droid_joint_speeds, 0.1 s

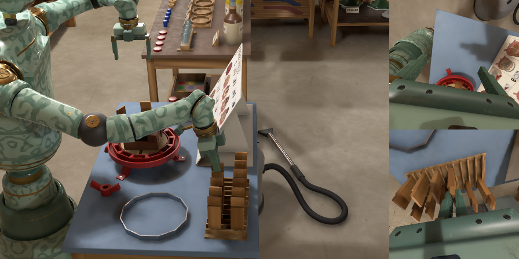R joints 79 27 -57 51 89 -104 -122, 674 -313 942, 21 -3 -98, 16 99 0, 8. L joints 98 57 -78 122 -127 125 105, 407 243 1056, 0 0 -100, 99 -11 0, 110. Torso joints 321. Base. Camera 602 -1648 1915, 1 85 -53, 100 -4 -4

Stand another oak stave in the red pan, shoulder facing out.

[-0.03, 0.21, -0.01, 0.69, 0.26, -0.44, 0.73, 1.00, 0.00, 0.00, 0.00, 0.01, 0.00, 0.00, 0.01, 0.00, 0.000, 0.000, 0.000, 0.00]
